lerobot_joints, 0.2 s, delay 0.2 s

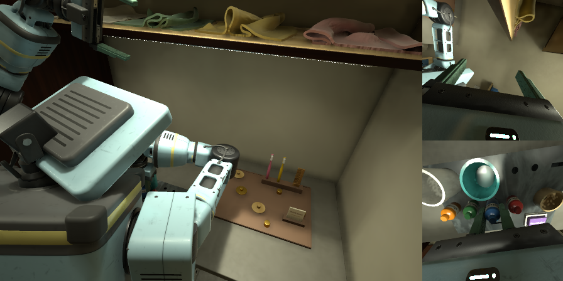R joints 107 27 -83 115 84 -96 103, 412 -72 75, 0 0 -100, -26 -97 0, 29. L joints 143 2 -44 66 -55 72 -102, 355 -129 647, -22 -92 -32, -4 -31 95, 110. Torso joints 414. Base. Camera -203 -317 734, 82 -2 -57, 0 -100 3
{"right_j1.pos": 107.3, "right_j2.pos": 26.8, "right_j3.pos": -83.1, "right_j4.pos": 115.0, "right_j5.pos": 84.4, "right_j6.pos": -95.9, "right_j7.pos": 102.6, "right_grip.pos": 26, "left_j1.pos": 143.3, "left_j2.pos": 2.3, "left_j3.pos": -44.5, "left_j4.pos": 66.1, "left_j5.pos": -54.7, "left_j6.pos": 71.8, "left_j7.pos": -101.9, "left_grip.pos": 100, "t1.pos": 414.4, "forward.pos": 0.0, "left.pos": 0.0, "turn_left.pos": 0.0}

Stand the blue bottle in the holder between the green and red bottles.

{"right_j1.pos": 106.3, "right_j2.pos": 26.9, "right_j3.pos": -83.9, "right_j4.pos": 114.9, "right_j5.pos": 83.1, "right_j6.pos": -95.2, "right_j7.pos": 102.4, "right_grip.pos": 21, "left_j1.pos": 143.3, "left_j2.pos": 2.3, "left_j3.pos": -44.5, "left_j4.pos": 66.1, "left_j5.pos": -54.6, "left_j6.pos": 71.8, "left_j7.pos": -101.9, "left_grip.pos": 100, "t1.pos": 414.4, "forward.pos": -0.1, "left.pos": 0.2, "turn_left.pos": 0.0}
